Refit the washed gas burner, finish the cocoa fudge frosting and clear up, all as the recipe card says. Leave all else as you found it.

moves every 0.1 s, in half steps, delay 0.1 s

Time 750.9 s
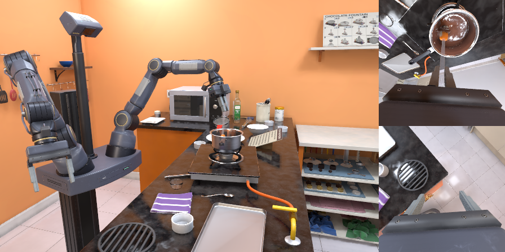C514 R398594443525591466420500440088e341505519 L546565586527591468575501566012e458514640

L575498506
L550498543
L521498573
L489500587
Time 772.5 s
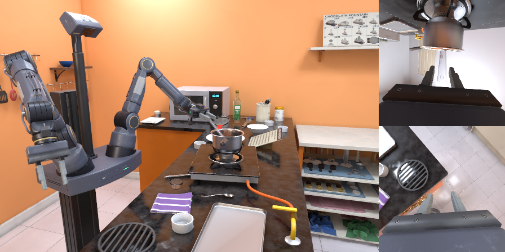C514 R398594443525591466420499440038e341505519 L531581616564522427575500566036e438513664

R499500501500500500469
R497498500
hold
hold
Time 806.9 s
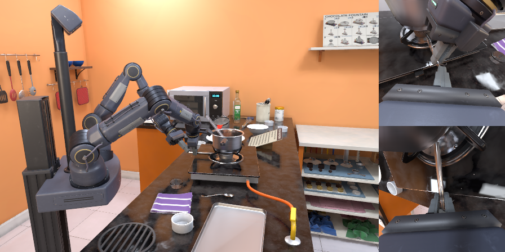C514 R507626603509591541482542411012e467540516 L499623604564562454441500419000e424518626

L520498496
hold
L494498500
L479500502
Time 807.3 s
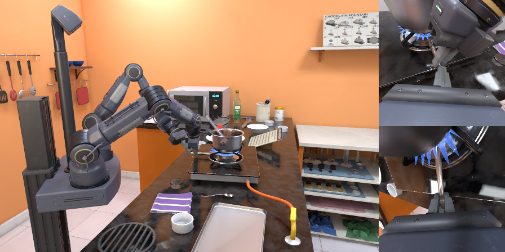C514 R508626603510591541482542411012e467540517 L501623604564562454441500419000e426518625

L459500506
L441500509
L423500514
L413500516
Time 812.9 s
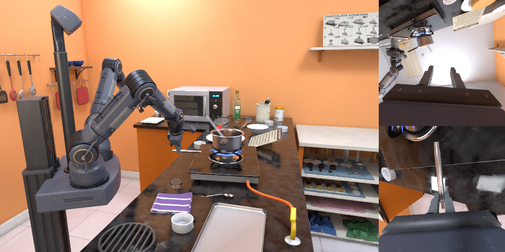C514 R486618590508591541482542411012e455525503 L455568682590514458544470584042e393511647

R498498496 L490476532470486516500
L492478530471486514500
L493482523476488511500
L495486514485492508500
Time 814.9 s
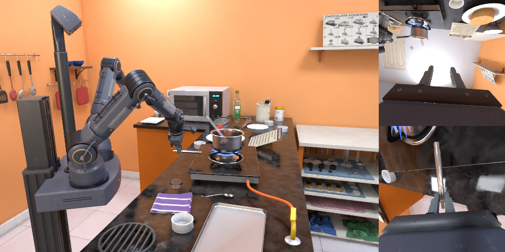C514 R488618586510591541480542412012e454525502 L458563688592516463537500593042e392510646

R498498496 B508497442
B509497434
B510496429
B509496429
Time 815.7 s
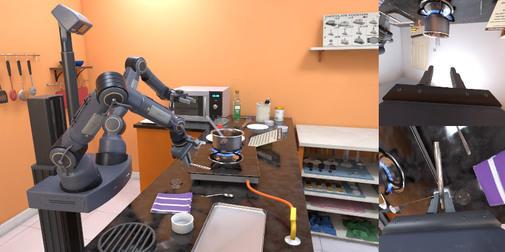C514 R498618540524591535449542425012e437525473 L507563646572516433568500573042e429510630

B502500484
B503500489
B507499481
B510499470
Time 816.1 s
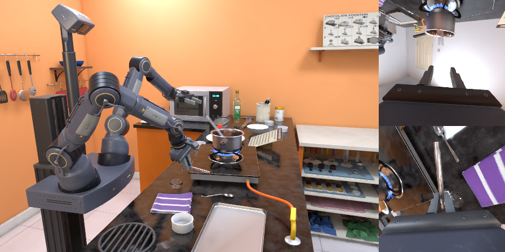C514 R498618533526591533445542428012e433525469 L513563638568516429572500569042e435510626

B510499471
L497498497 B505500484
hold
hold
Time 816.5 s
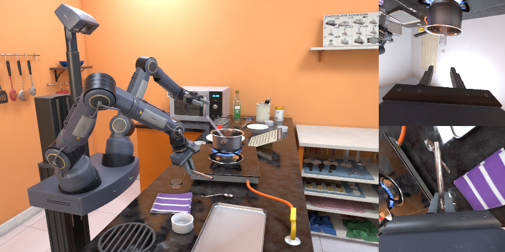C514 R500618524528591532440542432012e430525464 L522563627563516424577500564042e444510621

hold
hold
hold
hold
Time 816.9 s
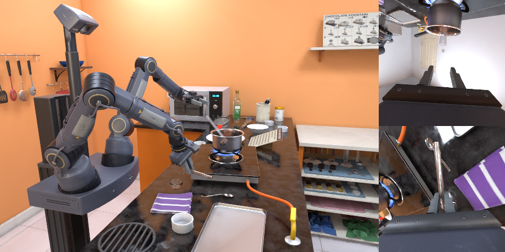C514 R500618524528591532441542431012e430525465 L521563628564516425576500564042e444510621

hold
L496516499
L497536500
L497566500
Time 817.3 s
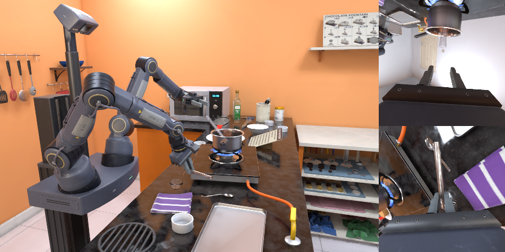C514 R499618524528591532441542431012e430525464 L521565628564516425576500565042e444510621

L496584502
L494576500
L494548500
L494522500
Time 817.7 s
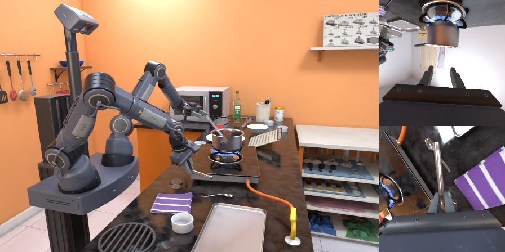C514 R500618524528591532441542431012e430525464 L521581629564516425576500564042e455517623

L497506497
hold
hold
hold
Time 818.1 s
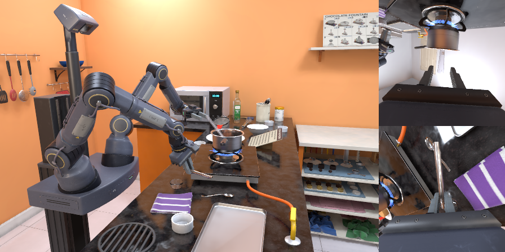C514 R500618524528591532441542431012e430525464 L521583629564516425576500564042e457518623

L502500491
L512502481499498499500
L522506466
L530508457e512500481
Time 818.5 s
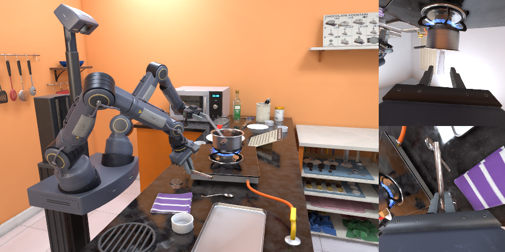C514 R500618524528591532441542431012e430525464 L523583626564515425576500565042e457518623

L529508459500498500500e513502480
L524504468
L517502475
L512500481
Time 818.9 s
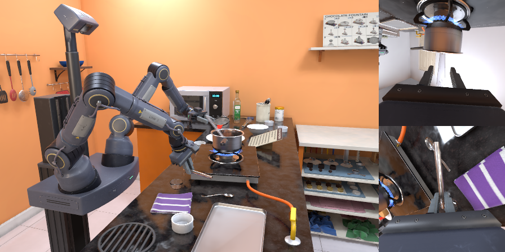C514 R500618524528591532441542431012e430525464 L529585618565515425575500566042e460518619

L505500488
hold
hold
hold
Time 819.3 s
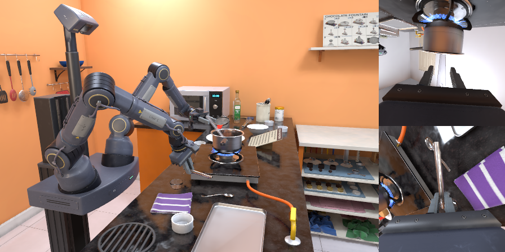C514 R500618524528591532441542431012e430525465 L531585616565515426575500566042e460518619

L497498500500500500460
L497498500500500500460
L497498500500500500460
hold
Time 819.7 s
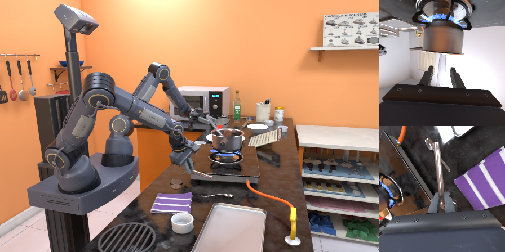C514 R500618524528591532441542431012e430525464 L531585617565515425575500566036e460518619

L497498497500500500471
hold
hold
hold
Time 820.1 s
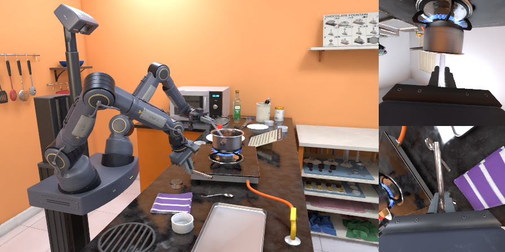C514 R500618524528591532441542431012e430525464 L531585616565515425575500566013e460518619

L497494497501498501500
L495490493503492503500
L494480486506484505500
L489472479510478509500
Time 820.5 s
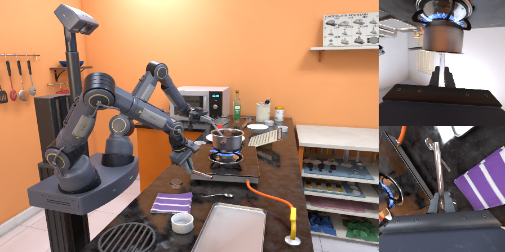C514 R500618524528591532441542431012e430525464 L530585616568517428573501569011e458517618

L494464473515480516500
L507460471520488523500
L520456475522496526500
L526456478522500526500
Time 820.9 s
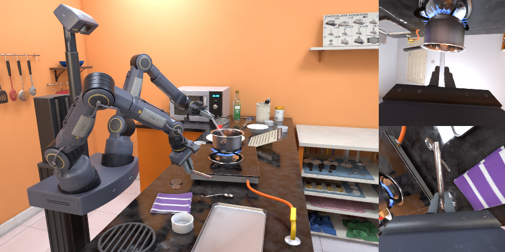C514 R499618524528591532441542431012e430525464 L531577610572535440564501577011e438507617

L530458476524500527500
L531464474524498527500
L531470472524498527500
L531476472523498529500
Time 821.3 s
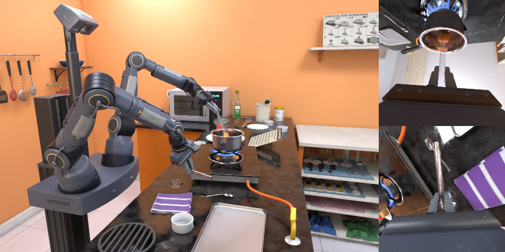C514 R500618524528591532441542431012e430525464 L538569605562559448564500577015e431505616

L531480472523500529500e552502437
L533480470523500529500
L530486470522500526500
L530494473522500526500
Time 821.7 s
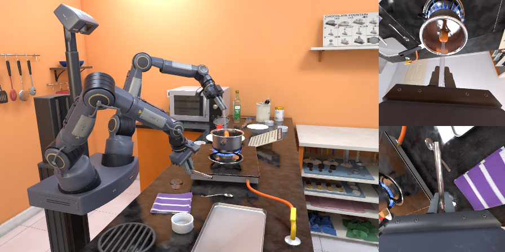C514 R500618524528591532441542431012e430525465 L546565599547578460564500577011e441505605

L526500478520500523500
L518502484514500518500
L503500497508500510500
L485500519
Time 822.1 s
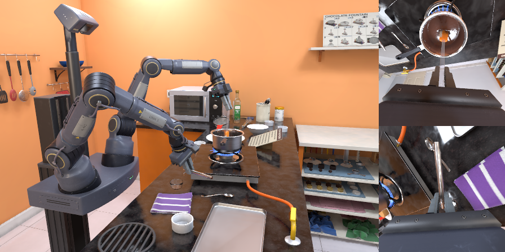C514 R500618524528591532441542431012e430525465 L551565595534589471564500577011e453510593

L470498516
L457496485500500500500
L469498451
L504498433
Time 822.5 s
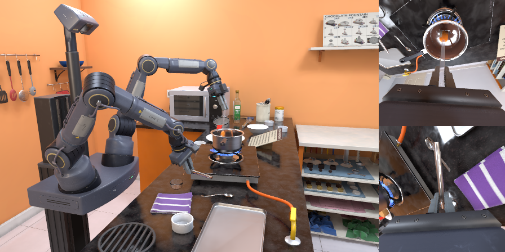C514 R499618524528591532441542431012e429525464 L545565594534590471564500577011e449508594

L544498440
L570498464
L575500495
L562500530
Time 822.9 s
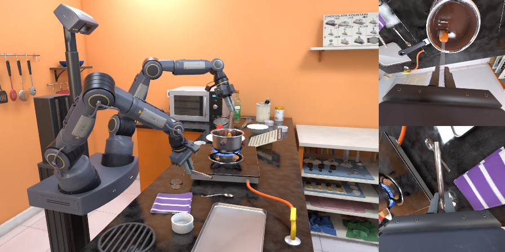C514 R500618524528591532441542431012e430525464 L555565584533590472564500577011e456512588

L535498556
L502496575
L468496574
L442496564
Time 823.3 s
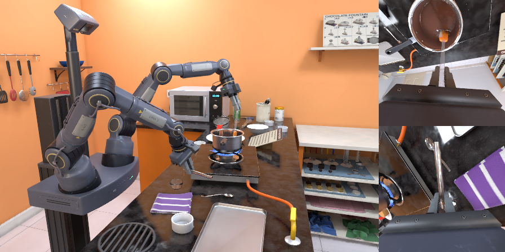C514 R500618524528591532441542431012e429525465 L561565596534590471564500577011e465518592

L426496546e441460514
L416496521
L423498490
L443500456
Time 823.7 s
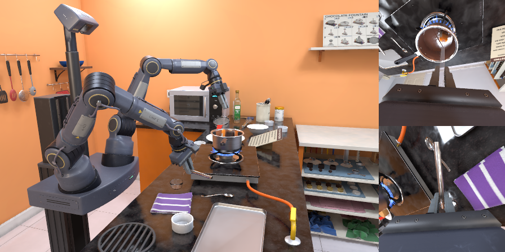C514 R500618524528591532441542431012e430525465 L545565604534590471564500577011e452510597

L474500433
L507498420
L537498426
L559498440
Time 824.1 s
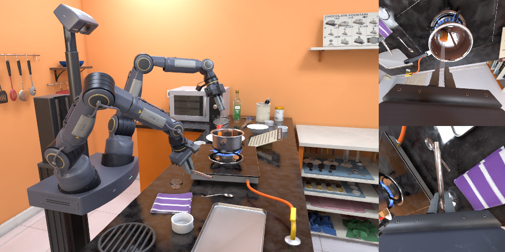C514 R500618524528591532441542431012e430525464 L543565590534590472564500577011e445506595

L573498464
L580496489
L568498521
L537500555
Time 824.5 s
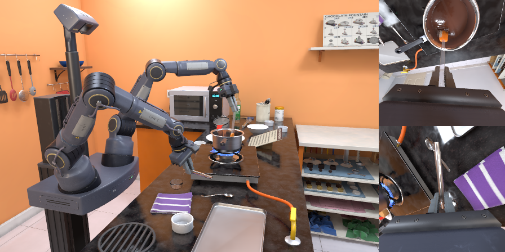C514 R500618524528591532441542431012e430525465 L559565585533590472564500577011e459514588

L493496567
L455494559
L439496520
L445498472
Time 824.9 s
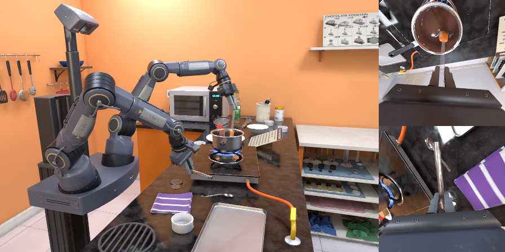C514 R499618524528591532441542431012e429524465 L556565597534590471564500577011e461515593

L479498443
L525498442
L554500468
L556502510
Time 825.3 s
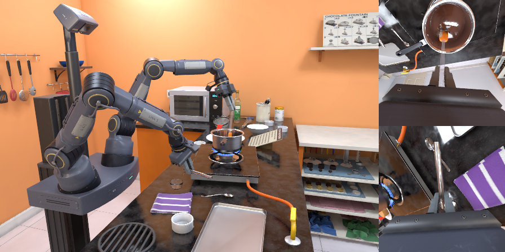C514 R499618524528591532441542431012e430525464 L556565586533590472564500577011e457512590

L531498549
L495496571
L463494574e480484525
L438496562
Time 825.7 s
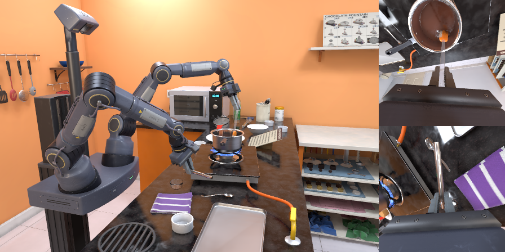C514 R500618524528591532441542431012e429525465 L560565597534590471564500577011e465518593

L424496539
L414498514
L431500502
L464498497
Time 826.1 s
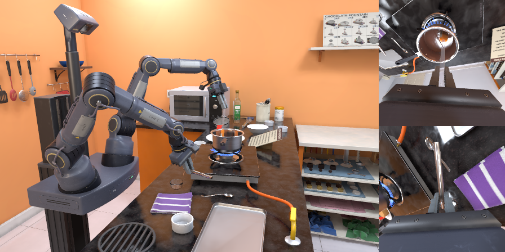C514 R499618524528591532441542431012e430525465 L544565604534589471564500577011e451509598

L490498499
hold
hold
L497498500
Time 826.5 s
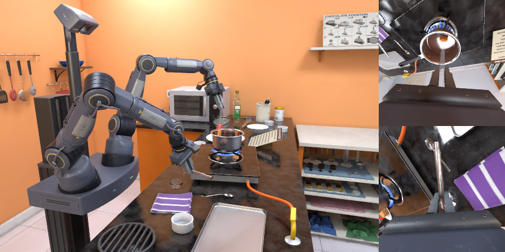C514 R500618524528591532441542431012e430525464 L542565604534590471564500577011e447507599

hold
L497498500501500501500
hold
hold
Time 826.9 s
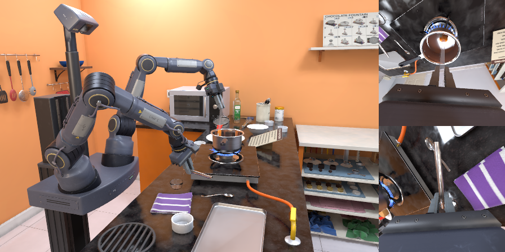C514 R500618524528591532441542431012e430525465 L542565604534590471564501577011e447507599

hold
hold
hold
L496498502
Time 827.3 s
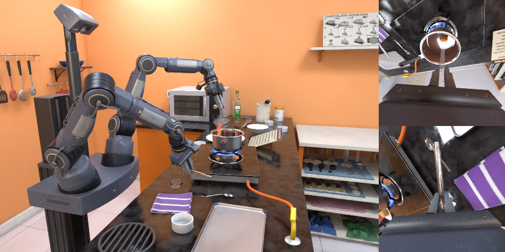C514 R500618524528591532441542431012e430525465 L542565604534590471564501577011e447507599

hold
hold
L485502481
L480506460501500499500
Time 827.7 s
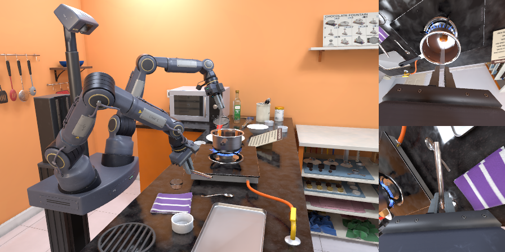C514 R500618524528591532441542431012e430525464 L542565604534590471564500577011e447507599

L491506435500500497500
L513504423
L537504426499500499500
L559502438
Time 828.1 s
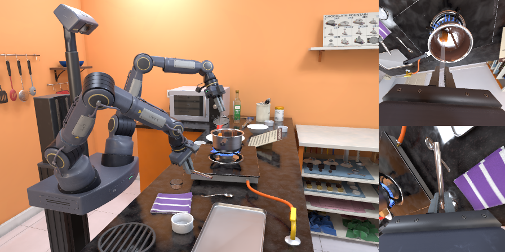C514 R499618524528591532441542431012e430525465 L542567591535589472564500577011e444506596

L575502462497498497500
L579500488
L564498525500500497500
L542498555
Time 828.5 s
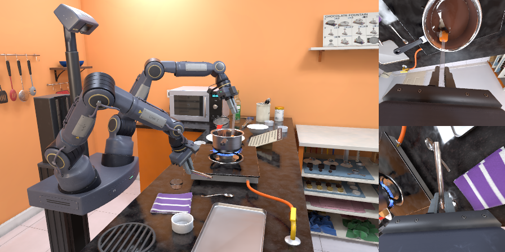C514 R500618524528591532441542431012e430525465 L558568585535589471563500577011e458513589

L506498573
L475498578
L445496569
L430496547e447466517
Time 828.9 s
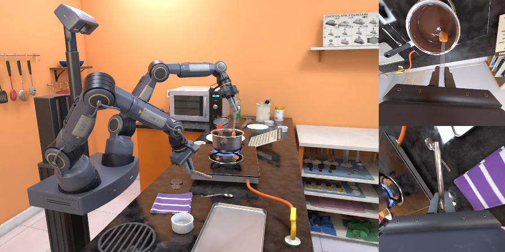C514 R500618524528591532441542431012e429525465 L558568600536588471564500577011e462516595

L425498508
L436500472
L482498448
L529498448
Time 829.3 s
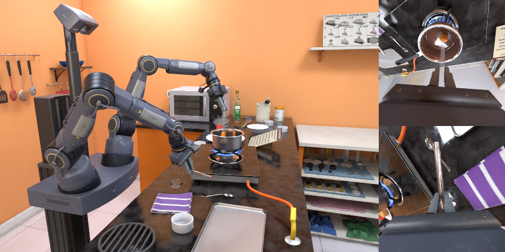C514 R499618524528591532441542431012e430525464 L545568600537588471564499577011e449508597

L556500480
L553500521
L512498552
L467496557
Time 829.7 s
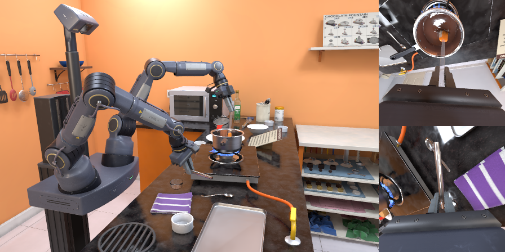C514 R500618524528591532441542431012e430525464 L555568598535589471564500577011e458513594

L430496536
L419496503
L439498461
L468500434
